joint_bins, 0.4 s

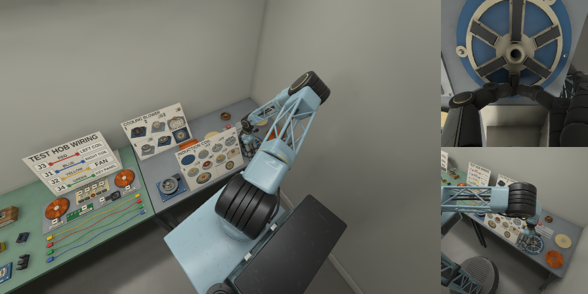R joints 77 79 33 95 104 -35 16, 444 -496 34, -3 1 -100, -97 22 4, 7, tips 0 -17 157, 30 113 166, 0 14 160, -30 114 165. Torso joints 852. Base. Camera -5 154 1133, 43 -38 -82, -67 -75 0

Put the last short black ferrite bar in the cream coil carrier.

128 130 128 126 128 128 127 6 128 128 128 128 128 128 128 128 128 128 128 128 128 128 128 128
